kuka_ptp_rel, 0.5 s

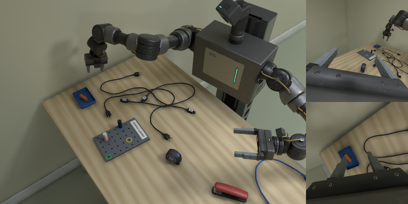R joints 115 -10 94 95 66 24 116, 498 -551 955, 0 -34 -94, -86 48 -17, 60. L joints 38 67 -3 120 -45 20 -100, 510 296 1091, 52 -85 -7, -84 -51 -18, 110. Torso joints 569. Base. Camera 1144 487 2003, -48 -46 -75, -66 75 -4

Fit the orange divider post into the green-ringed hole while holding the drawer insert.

R: PTP_REL {A1 -8.10, A2 0.07, A3 1.11, A4 -11.61, A5 -3.47, A6 -2.24, A7 -6.70}
R: GRIP(46.0)
